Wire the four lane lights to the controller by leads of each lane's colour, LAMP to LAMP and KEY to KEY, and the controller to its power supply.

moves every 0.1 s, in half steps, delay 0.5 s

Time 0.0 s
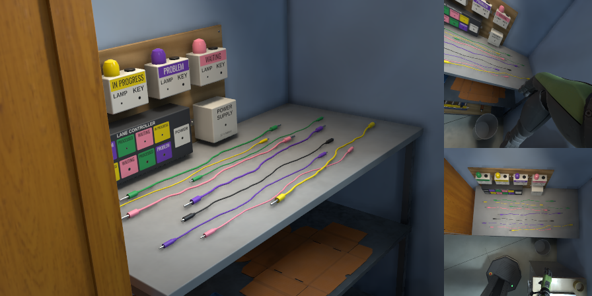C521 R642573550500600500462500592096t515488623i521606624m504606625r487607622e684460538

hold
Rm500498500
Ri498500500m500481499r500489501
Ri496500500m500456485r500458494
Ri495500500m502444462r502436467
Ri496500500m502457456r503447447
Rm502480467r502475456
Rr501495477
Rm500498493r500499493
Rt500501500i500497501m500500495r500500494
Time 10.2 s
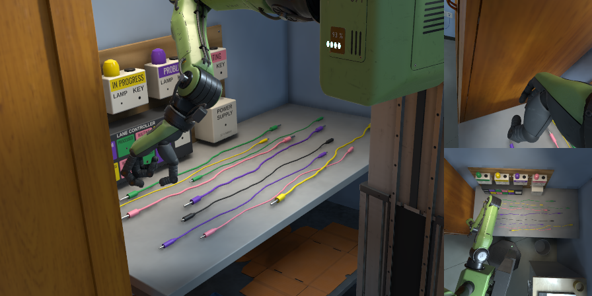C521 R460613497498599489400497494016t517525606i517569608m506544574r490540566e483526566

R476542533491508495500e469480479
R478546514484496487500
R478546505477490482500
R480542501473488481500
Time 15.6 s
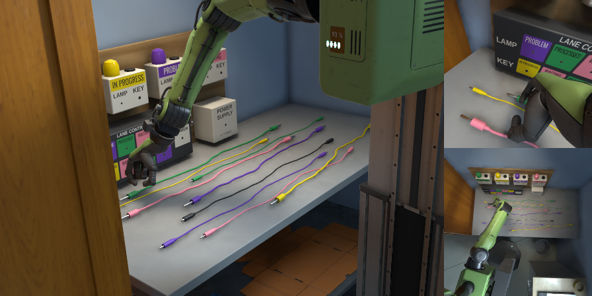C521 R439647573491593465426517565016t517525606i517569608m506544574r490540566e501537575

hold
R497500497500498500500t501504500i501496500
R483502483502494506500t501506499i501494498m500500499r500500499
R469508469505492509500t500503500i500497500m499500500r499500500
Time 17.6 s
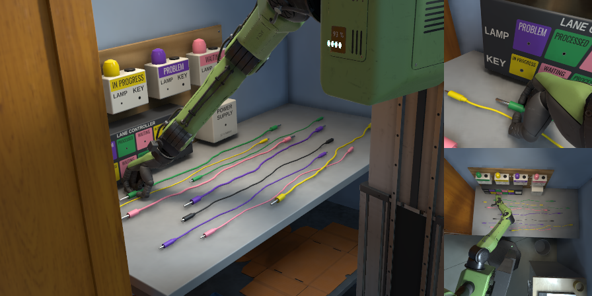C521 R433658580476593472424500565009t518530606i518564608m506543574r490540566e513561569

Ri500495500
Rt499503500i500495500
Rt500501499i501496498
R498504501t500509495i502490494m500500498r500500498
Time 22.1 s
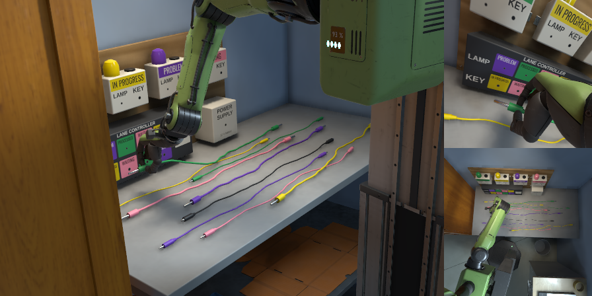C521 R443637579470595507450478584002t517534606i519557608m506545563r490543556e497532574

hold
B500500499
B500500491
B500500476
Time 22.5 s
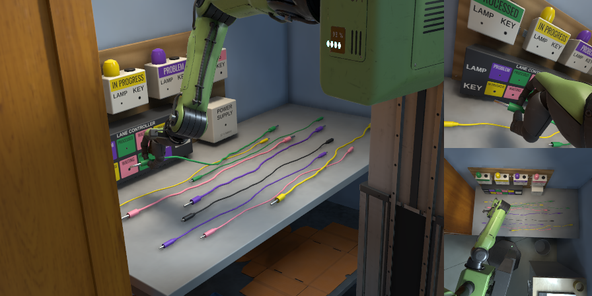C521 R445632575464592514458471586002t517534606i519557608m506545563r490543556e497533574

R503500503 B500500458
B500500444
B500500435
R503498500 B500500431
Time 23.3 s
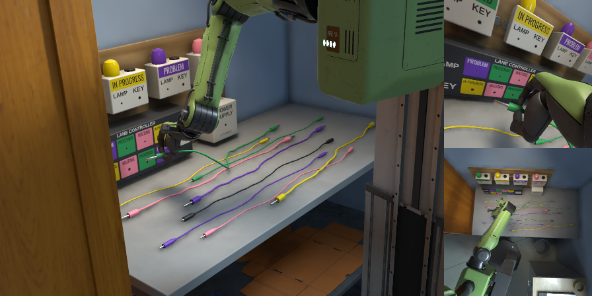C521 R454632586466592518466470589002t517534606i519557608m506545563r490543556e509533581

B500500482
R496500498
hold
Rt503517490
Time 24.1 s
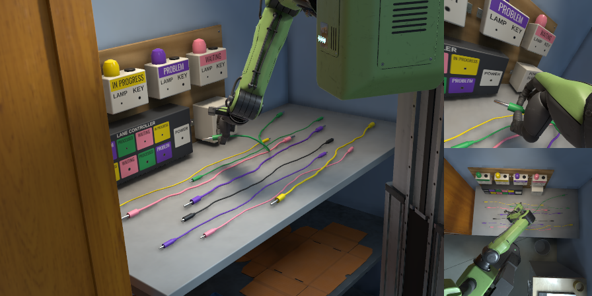C521 R491632615472592526493470595002t517534606i519557608m506545563r490543556e539533594

R480500501502516509500
R472506495500526513500
R467512489497532515500
R455520480493538516500
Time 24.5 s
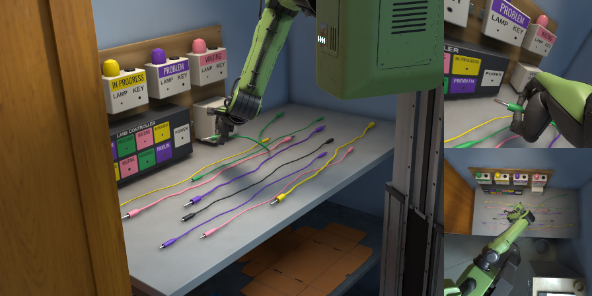C521 R491632614472592527492470595002t518534606i519557608m506545563r490543556e539533594

R444524477490544519500
R434530472485550520500
R429532468484552518500
R426532465480550514500
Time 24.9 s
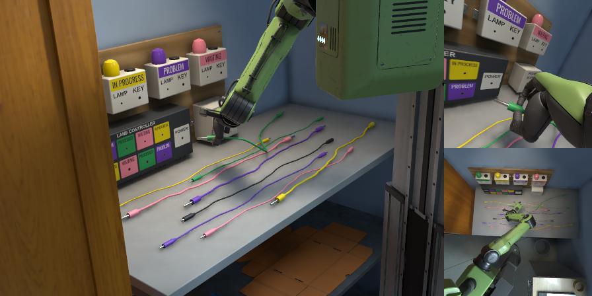C521 R488632615471591530501469595002t518534606i519557608m506545563r490543556e547543592

R426530465481544508500
R430528467480536504500
R439524471482528500500
R451518476483518499500
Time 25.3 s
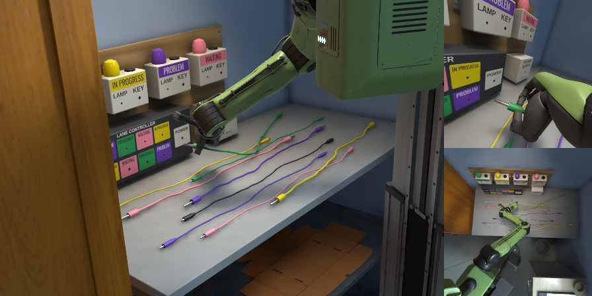C521 R478637611469589533533477591002t518534606i519557608m506545563r490543556e546568580

R465512483487510497500
R481506490
hold
hold
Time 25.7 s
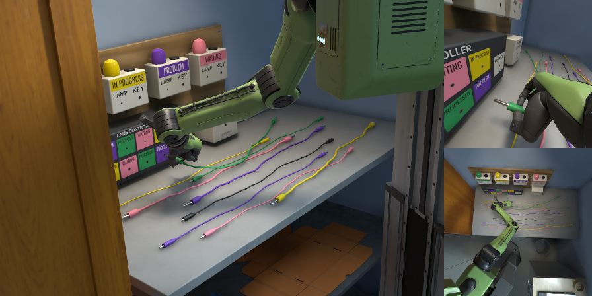C521 R463645603473591531564493576002t518534606i519557608m506545563r490543556e527583564

hold
R500500500500500500500
R498500501
R492500506
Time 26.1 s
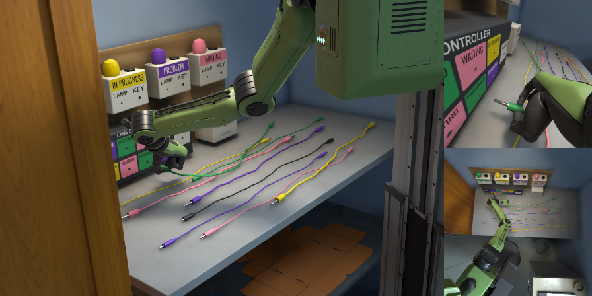C521 R454648598478595524573499568002t518534606i519557608m506545563r490543556e515584557

R486500514498498501500
R483500520500498503500
R481498518500498503500
R484498516498498501500
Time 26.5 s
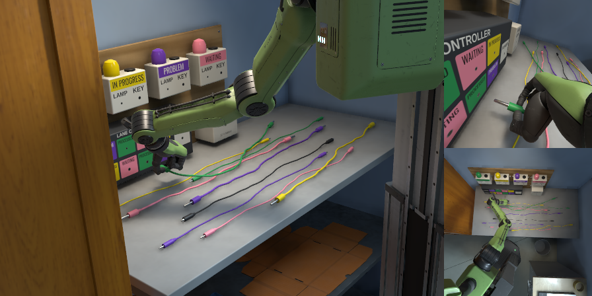C521 R454649598478595524573500568002t518534606i519557608m506545563r490543556e515584557

R487498513498498501500
R492500509
R494500505
R494500505500500503500
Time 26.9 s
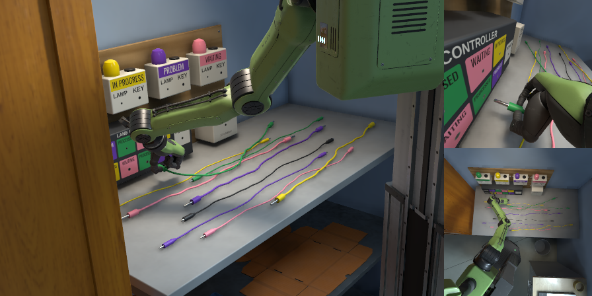C521 R452649600477595523572501569002t518534606i519557608m506545563r490543556e513582557

R494498505
R497496503500500500500
R498494501
R498494501
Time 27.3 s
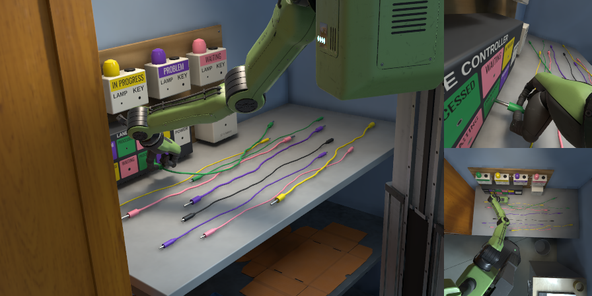C521 R448649604476595521571503570002t518534606i519557608m506545563r490543556e510581557

R497496503
R497498503
hold
hold
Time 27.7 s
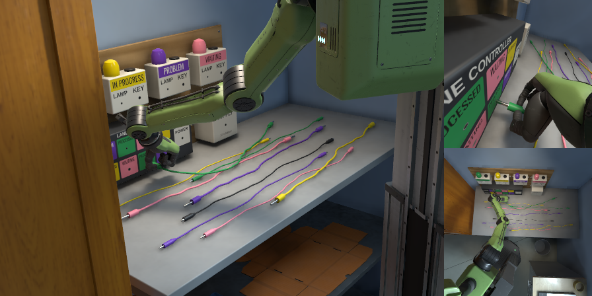C521 R447648605475594521571504570002t518534606i519557608m506545563r490543556e509580557

hold
hold
hold
R498500501t504523485i504479485
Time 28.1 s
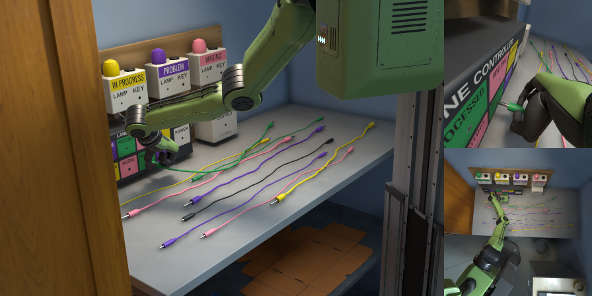C521 R447648605475595521571503570002t518534606i519557608m506545563r490543556e508580557

R495500504498502501500t504524483i505478483
R492500506t504525483
R491500508498500501500
R489500512498500501500
R487498513497500503500
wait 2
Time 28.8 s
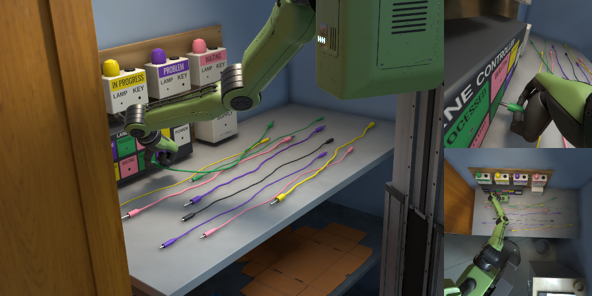C521 R446648606475594521571504570002t518534606i519557608m506545563r490543556e507579557

R497498505
hold
hold
R492498509
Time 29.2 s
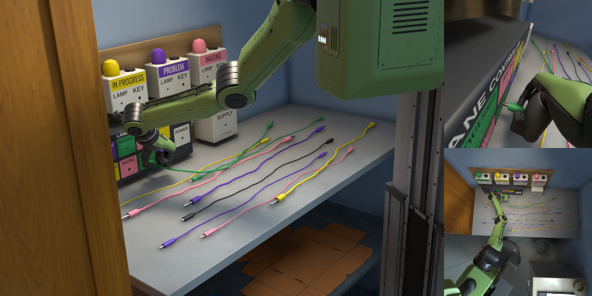C521 R444648607474595519571506570001t517534606i518557608m506545563r490543556e504578556

R489498512500500503500
R486498514498498504500
R483498517
R484498516
R486498512497500503500
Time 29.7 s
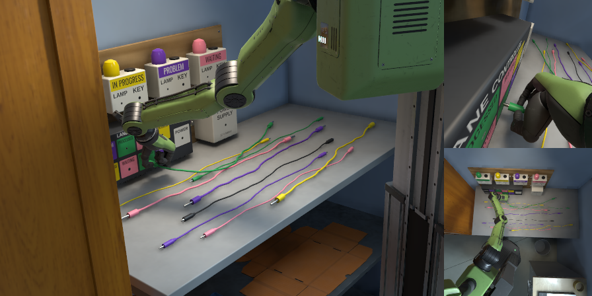C521 R444648607474595519571506570001t517535606i518557608m506545563r490543556e504578556

R488498510
R486498512
hold
Rt505523485i506477483
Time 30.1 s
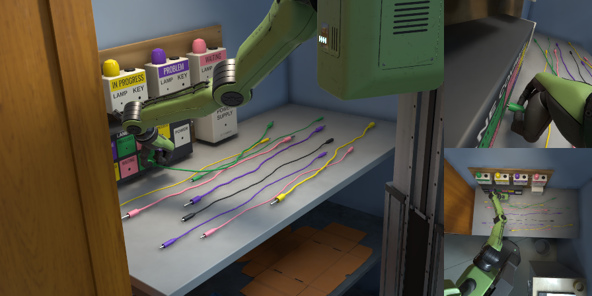C521 R442648609472594518571508570001t517535606i518557608m506545563r490543556e502576556

hold
hold
R492498506t503513493i503487492
R498498501502500499500t501500500i500499500
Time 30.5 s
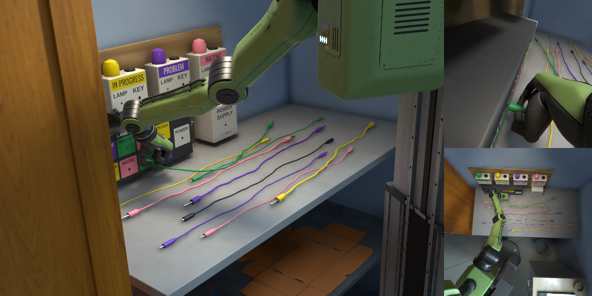C521 R442648609472594517571509570001t516535606i518557608m506545563r490543556e500575555

Rt500498500i500501500
R500498500t500497500i500502500
R503492497502500499500t500496501i500503500
R508486494505500496500t500493500i499508499m500499503r500499502
R515480490506500495500t501495501i499508499m500499506r500499505
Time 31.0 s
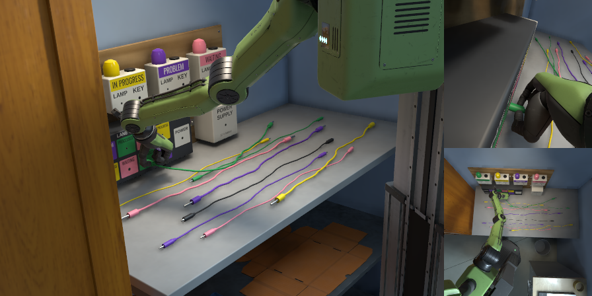C521 R442648609471594517571509570001t516535606i518557608m506545563r490543556e500575555

R520476486507500496500t501497499i499505499r500499506
R523476484507500496500m500500506r500499505
R523478481507502496500t501500500m500500505r500499505
R521482482506502498500m500499505r500499504
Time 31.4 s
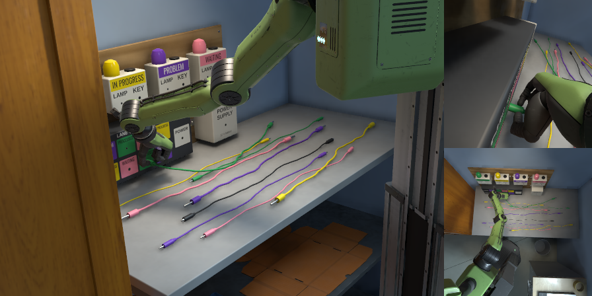C521 R442647609472594519571507570007t516531607i518561609m506545563r490543556e502576556

R518484485506500498500
R512490490
hold
hold
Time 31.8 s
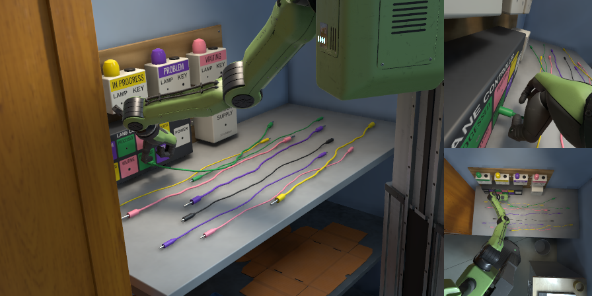C521 R446642606475594524571501570014t517527606i517568608m506544570r490541562e508579559

hold
R499498498505490506500t500498500i500502500
R500494494509478514500
R504490492510468515500
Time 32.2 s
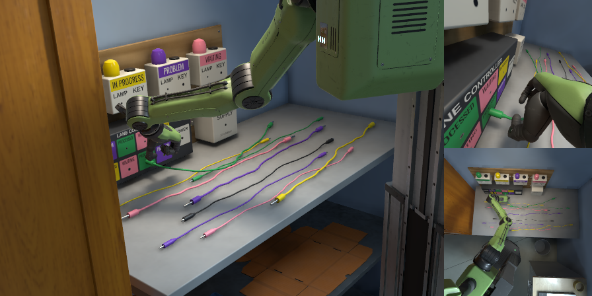C521 R449639604476593527571498570013t517527607i517568608m506543574r490541565e514580561

R504488489509462516500
R501488483509454516500
R502486480507448515500
R502486480506446510500
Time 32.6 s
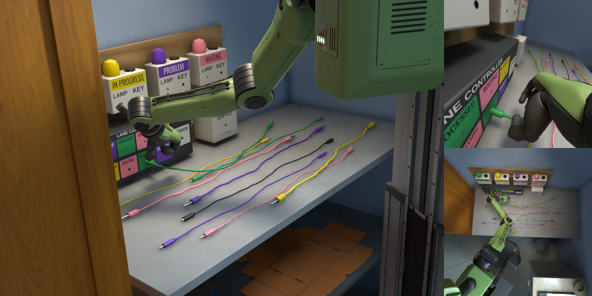C521 R449639603472592528568498573014t517526607i517568608m506543574r490541565e515580561

R502488480504446507500
R500490482502448506500
R500490482501450504500
R500492484500456503500
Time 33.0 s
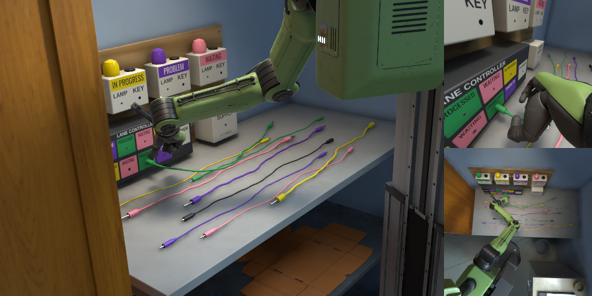C521 R449636601456587524548500588016t517525607i517569608m506543574r490541565e530579569

R500494484498460501500
R503496485496468501500
R504496486494476500500
R502498493497486500500
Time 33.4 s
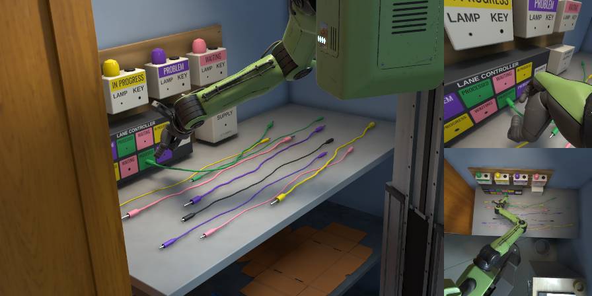C521 R449633596444583505506498600016t517525607i517569608m506543574r490541565e541569580

R500500497
hold
hold
B500500501
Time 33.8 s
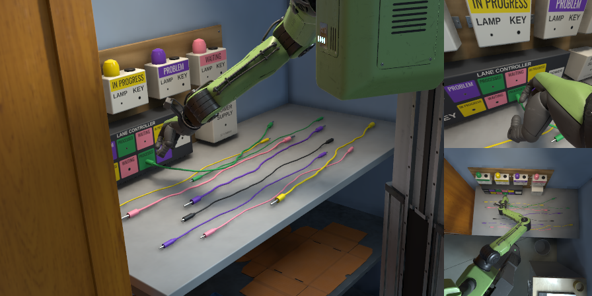C521 R449632592444582488479500598016t517525607i517569608m506543574r490541565e543556587

B500500511
B500500528
R497500497 B500500545
B500500551
B500500544
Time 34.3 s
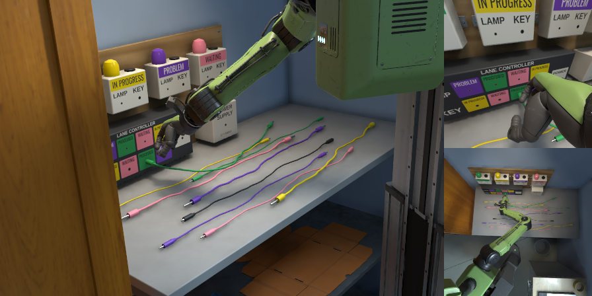C521 R449632591445582485475501597016t517525607i517569608m506543574r490541565e543553589

B500500526
hold
R504498505
hold
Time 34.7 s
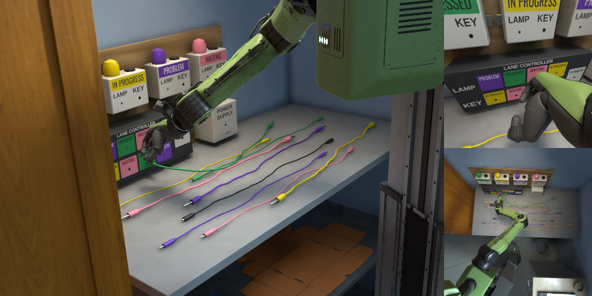C521 R439632580446582480466501594016t517525607i517569608m506543574r490541565e535554586

hold
hold
hold
hold
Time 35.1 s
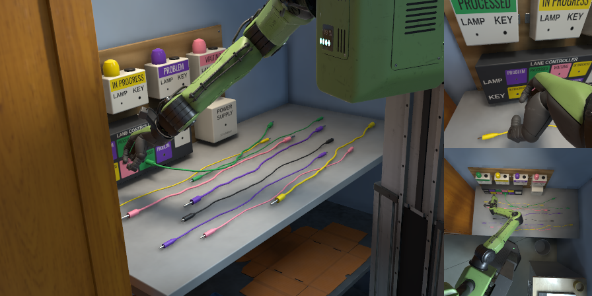C521 R432632570448582477460501592016t517525607i517569608m506543574r490541565e525554582

R509516489502488496500
R519534476502476490500
R525544471504470489500
R527544470504470492500
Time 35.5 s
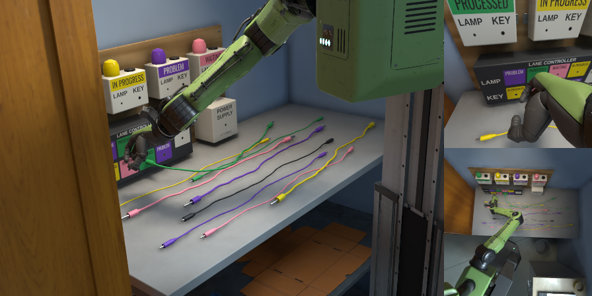C521 R432632571448582477460501592016t517525607i517569608m506543574r490541565e525553583

R525544468504470492500
R525542471503470495500
R522534476503474497500
R517526480503480497500
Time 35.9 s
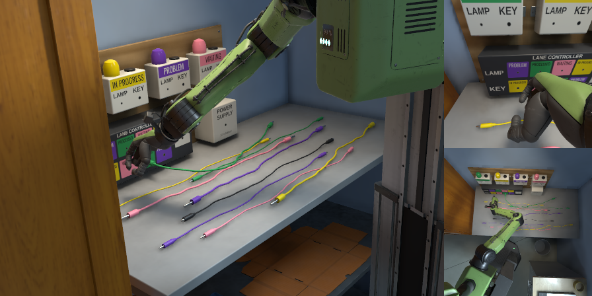C521 R435636568454585472450502587016t517525607i517569608m506543574r490541565e527555582

R511514488
hold
R500500500500500500500
hold
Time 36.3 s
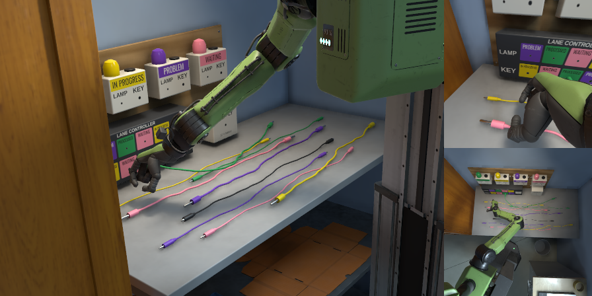C521 R441646561466587466433502574016t517525607i517569608m506543574r490541565e532562579

R497500497t500501500
R485504482498498504500t500504499i500496499
R469512466496496508500t500502500i500498500
R469524469496496508500t500505498i500495498m500500499r500500499
R479532478497498505500t500499500i500500501m500500501r500500501
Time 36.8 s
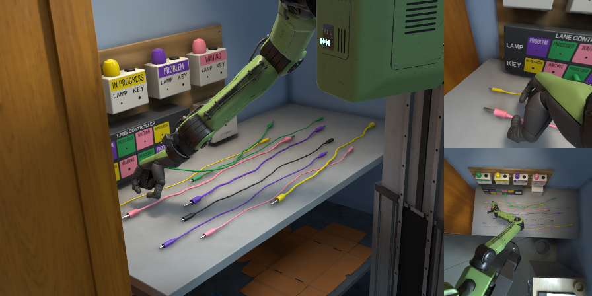C521 R443648559468588465428502569016t517525607i517569608m506543574r490541565e534565578

R489534491t500503499i501496499m500500499r500500499
R497530497t500498501i500501501m500500501r500500501
R500522500
R500516500
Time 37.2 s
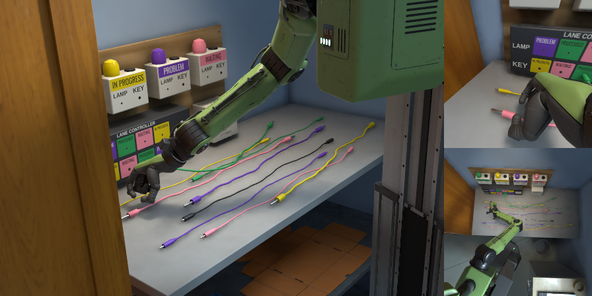C521 R440649556466587463427501568012t517527606i517567607m506543574r490541565e534570574

hold
R500504500
hold
hold
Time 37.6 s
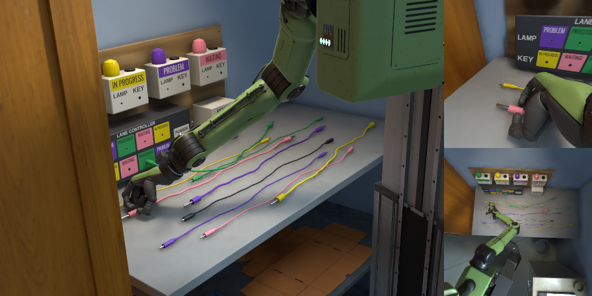C521 R437657553465585461426500568010t517529606i518565607m506543574r490541565e534578567

Rt500504500i500496500
Rt500505500i500495500
hold
Ri501495500
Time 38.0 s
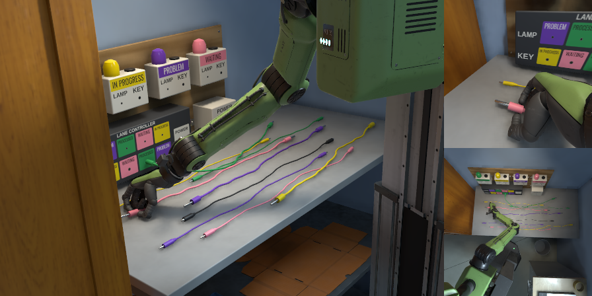C521 R437658553465585462426500568012t517527606i518566608m506543574r490541566e534580566

Ri501495500
Rt500501500
Rt500500499i500498499
Rt500508496i501491495m500500498r500500498
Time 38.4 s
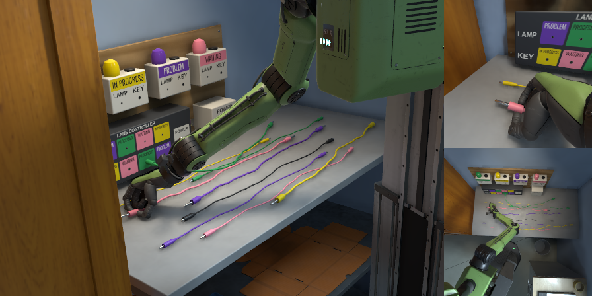C521 R437658553465585462426500568007t518531606i518563608m506543574r490541566e534580566

Rt501515493i502486492m500500497r500500497
Rt501512495i502488494m500500497
Rt501507497i500493497m500500497r500500497
Rm500500497r500500497
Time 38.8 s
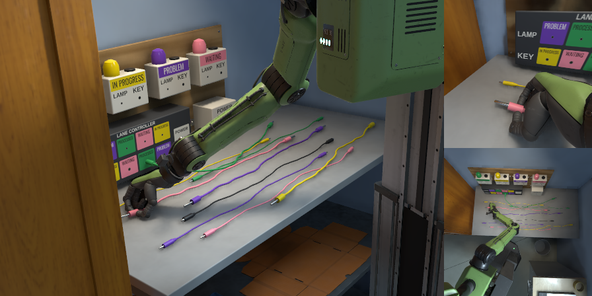C521 R437658553465585462426500568004t518532606i519559608m506543574r490541566e534580566

Rm500500497
Rm500500497r500500497
Rt500507497i501492496m500500497
Rm500500497r500501497
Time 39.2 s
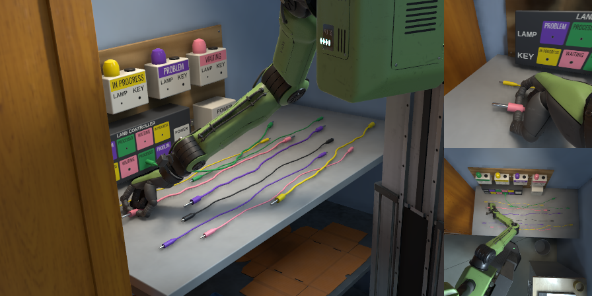C521 R437658553465585462426500568001t517534606i521557607m506543571r490541563e534580566

Rm500500497r500501497
hold
hold
R504500505m500501498r500501499
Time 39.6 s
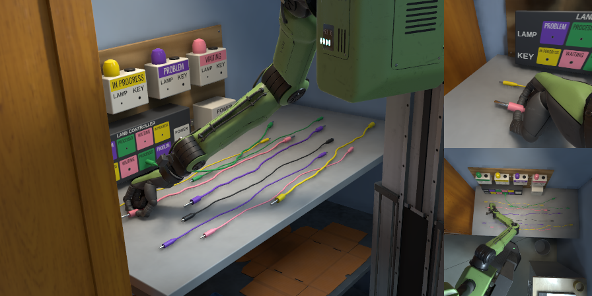C521 R437658553465585462426500568001t518534606i519558608m507543568r490541560e534580566

R509500511502500499500
R512498514
R513498513499500498500
R512498511
